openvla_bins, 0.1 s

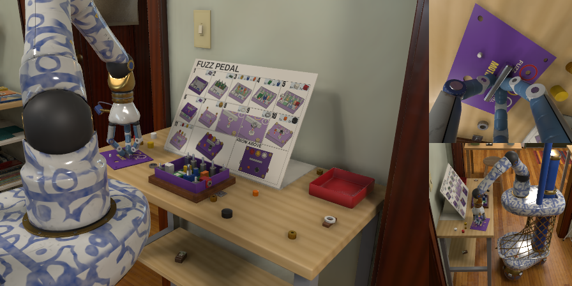R -258 22 1163, 0 94 34, 81 -20 56, 5, tips 0 -16 147, 4 5 146, -8 5 144. Base. Camera 432, 0 -94 -34

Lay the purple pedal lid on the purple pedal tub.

128 126 127 128 128 128 0 128 128 128 128 128 128 128 128 128 128 128 128
